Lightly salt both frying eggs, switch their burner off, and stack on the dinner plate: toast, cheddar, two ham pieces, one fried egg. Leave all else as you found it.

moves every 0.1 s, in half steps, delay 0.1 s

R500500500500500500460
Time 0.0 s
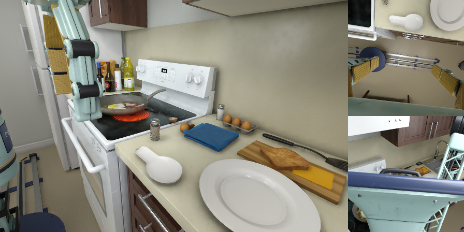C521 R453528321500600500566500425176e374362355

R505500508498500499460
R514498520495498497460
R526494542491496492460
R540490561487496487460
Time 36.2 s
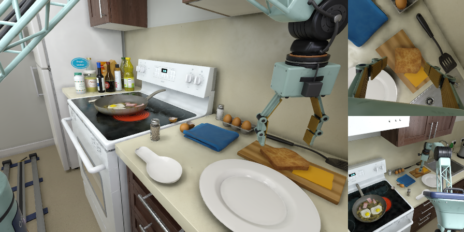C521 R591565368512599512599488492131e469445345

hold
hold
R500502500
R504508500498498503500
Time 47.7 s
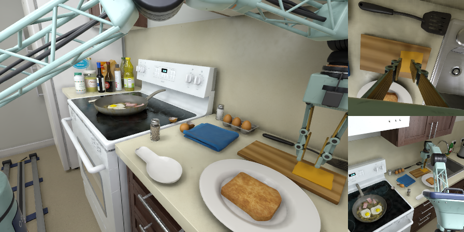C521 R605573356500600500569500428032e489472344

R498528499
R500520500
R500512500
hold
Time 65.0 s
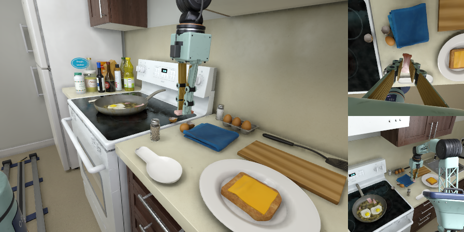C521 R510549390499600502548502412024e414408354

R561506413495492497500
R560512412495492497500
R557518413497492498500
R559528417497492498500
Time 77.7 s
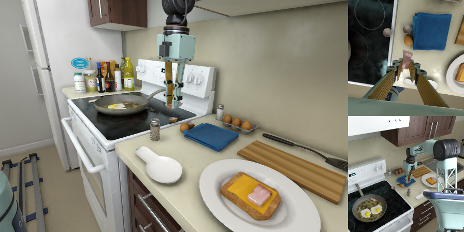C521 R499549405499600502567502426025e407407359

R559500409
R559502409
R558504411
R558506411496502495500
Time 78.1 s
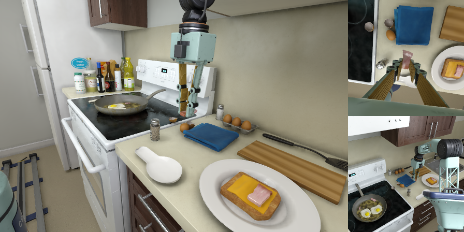C521 R512549386498600502567502426025e414408353

R555514412
R554522414
R556528415
R553536415
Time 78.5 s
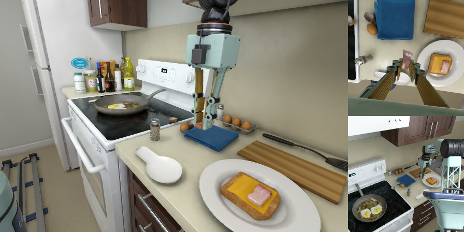C521 R524552367499600502566502425025e421411346

R552544417
R552546417
R552546417497502498500
R547546421
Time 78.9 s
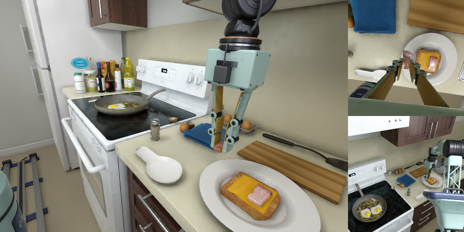C521 R535561348499600501566502425025e433416339

R544546431
R536546444
R527544458
R517536475
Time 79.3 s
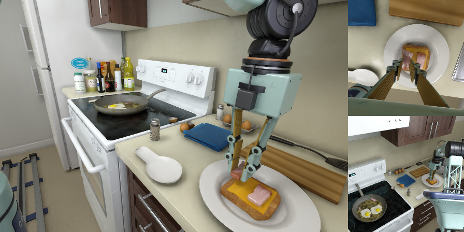C521 R544571334499600501566502425025e444423332

R508528486
R503520495
R502512501498500499516
hold
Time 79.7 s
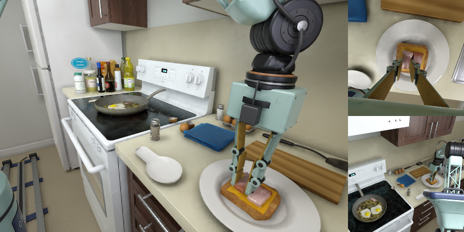C521 R545576332500600500566501425024e448426331

R502502501
hold
hold
hold
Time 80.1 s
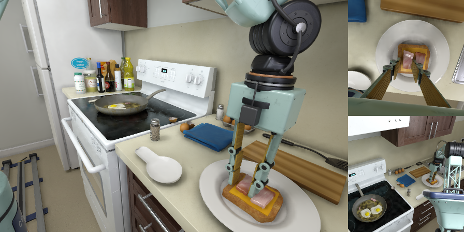C521 R546577332500600500566500425041e448426331

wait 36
R502492501500502500500
R509480505501506498515
R522470518501514498500
R536464529502524497500
R556466543504536498500
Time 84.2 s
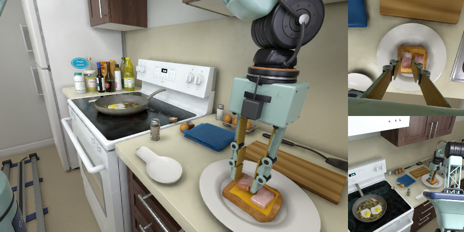C521 R548573333501600501562500421041e447426332

R570468551505546496500
R581480560506550494500
R583486564504552493500
R587496564505550491500
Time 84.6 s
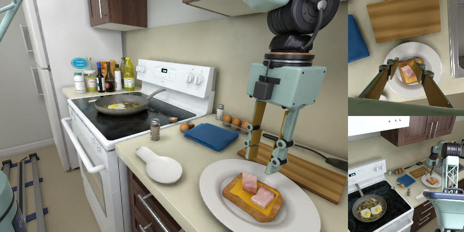C521 R562566344504600503533501406056e453430336

R588504567505548491500
R587504564505546491500
R588508567505544491500
R587510564506544490500
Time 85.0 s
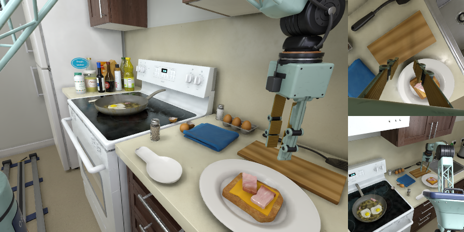C521 R581565359508600503496503400056e464441344

R588510567506546490500
R589510565505546491500
R589510565505544491500
R589510565506544490500
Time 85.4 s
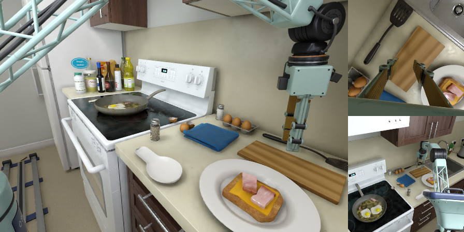C521 R600566373512599502463506407056e476455352

R587508564504544489500
R579510559503540490500
R568510550505534491500
R549508534504524493500
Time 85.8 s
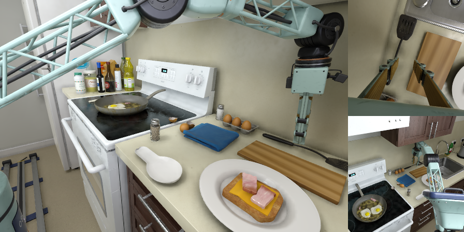C521 R618568387516599499435510425056e489477362

R533506522501514494500
R517504510501506494500
hold
hold
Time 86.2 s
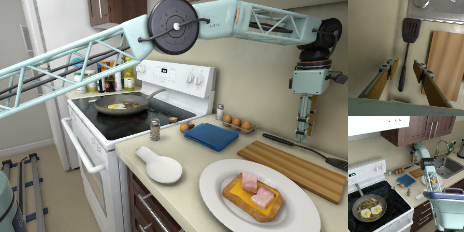C521 R625569392519598498426513434056e495489366

hold
R503508499500500500470
R505518499
R508536498500502500500
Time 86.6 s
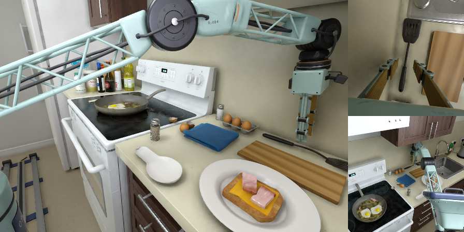C521 R625569392520598499426514434056e494488365

R508542498
R508546498
R507542500
R505526499
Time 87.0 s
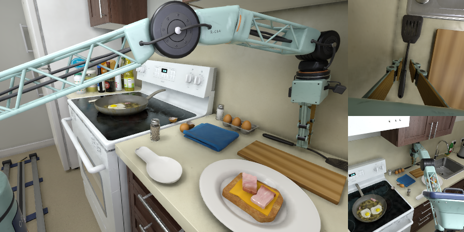C521 R627578392519598499426513435026e496492365

R503516499
hold
R502504501500502500500
hold
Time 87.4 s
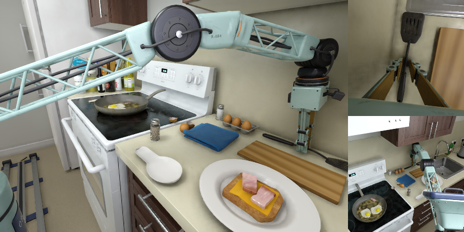C521 R628582391519598499426514435026e496493365

R500504500500500500474
hold
hold
hold
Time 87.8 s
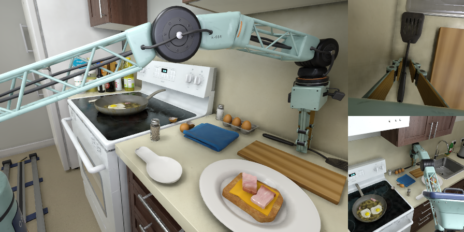C521 R628582391519598498425514435025e497494366

hold
hold
hold
hold
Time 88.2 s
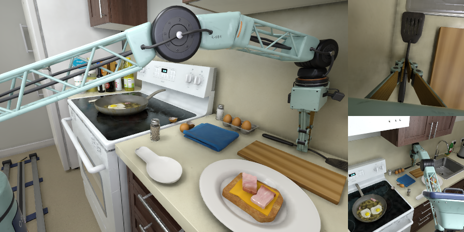C521 R628583391519598498425514435008e497494366

R500496500
R500490500
R497480498
R494468494
R489460491
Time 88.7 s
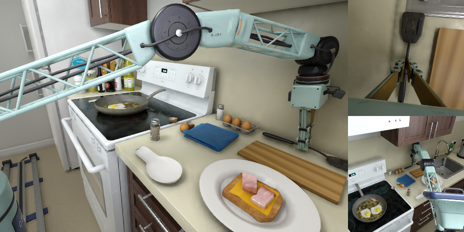C521 R627580391519598498425514435007e496493365

R483458485
R481466484
R485474486
R489486491
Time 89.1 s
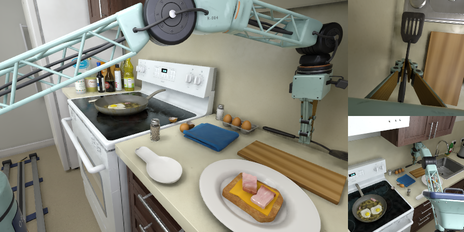C521 R624571388520598499425514435007e493484363

hold
hold
hold
hold
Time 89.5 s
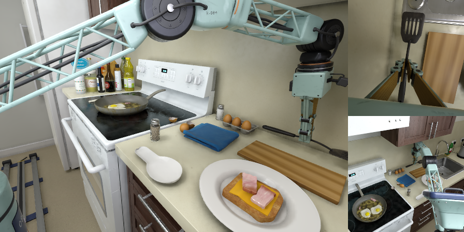C521 R623570387519598499425514435007e492482363

hold
hold
R499498502
hold
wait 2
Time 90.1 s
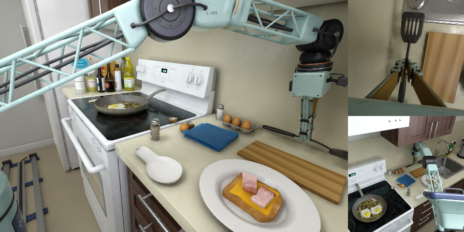C521 R623570388519598498425514435007e492482363

R491500495
R482498487
R467494478
R451492468502502501500
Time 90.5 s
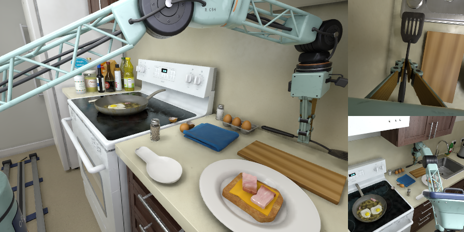C521 R621570386519598498425514435007e490479362

R434490458
R420488450502502501500
R407486444502502504500
R399486444501504505500
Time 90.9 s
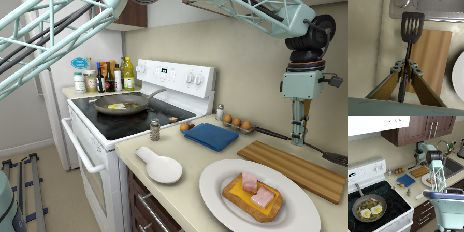C521 R608569378521598499425516436007e477458356

R395486453500506507500
R391482465502506508500
R390478481502506508500
R389476494502506508500
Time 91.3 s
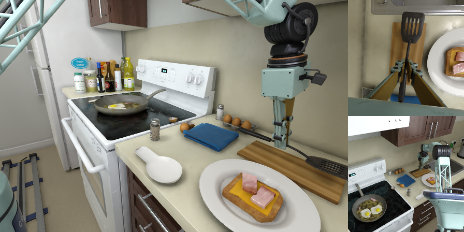C521 R585566367521598501423517439007e460437349

R387474509504508509500
R385472520505510508500
R390472532505510508500
R395474542505508510500
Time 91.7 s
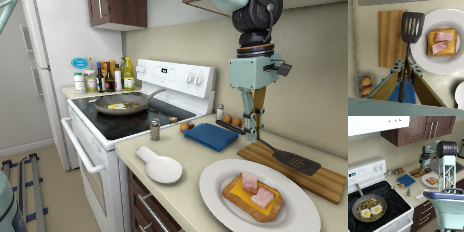C521 R560560368520598503419519445007e441422347

R404480554505508510500
R410484565504508509500
R416486578503508507500
R423488589503506507500
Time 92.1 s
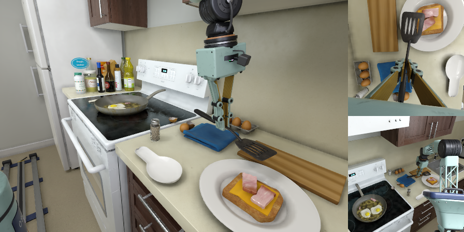C521 R538556379518598505415518451007e424413350

R430492598505506508500
R432494601505506508500
R433494604506506506500
R433492607505506503500
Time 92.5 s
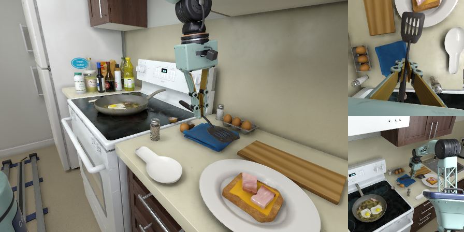C521 R522554399516599505412517456007e414409356

R434494605504506505500
R433494607506506506500
R433494607506506506500
R433494607505506503500
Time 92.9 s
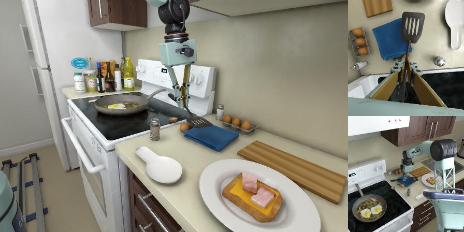C521 R507553421516599506409517461007e407408364

R434494605505504503500
R433494604507504504500
R434494605506506506500
R433494607506506506500
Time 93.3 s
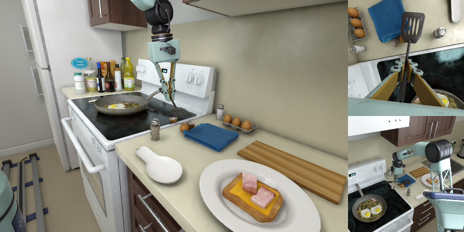C521 R492551443515599507408517466007e401408372

R432494609504506505500
R431492608505506503500
R432496606505506503500
R433496607507506504500
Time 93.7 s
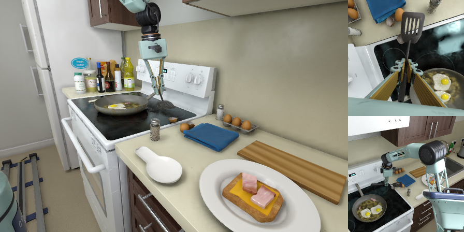C521 R477550465514599508406516471007e396409382

R433496607507506504500
R433494607507506504500
R432498606507508504500
R433500607507510504500
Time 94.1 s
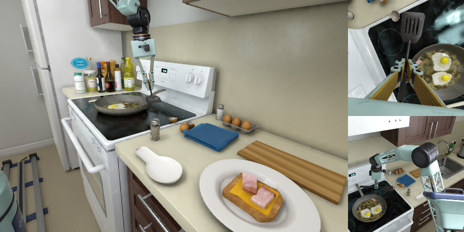C521 R462549488513599509404515477007e392412392

R433502607510512503500
R433508607510512503500
R437510605512514503500
R444510601517516503500
